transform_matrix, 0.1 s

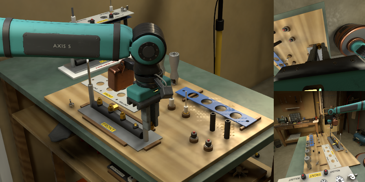R 643 -258 988, 0 0 -100, -97 -26 0, 15. Camera 218 -1101 1608, 37 79 -48, 89 -44 -5
matrix: 0.255 -0.967 0.003 0.643 -0.967 -0.255 0.003 -0.258 -0.002 -0.003 -1.000 0.988; gripper: 0.015

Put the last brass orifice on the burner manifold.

matrix: 0.419 -0.908 0.001 0.647 -0.908 -0.419 0.004 -0.228 -0.003 -0.003 -1.000 1.055; gripper: 0.010
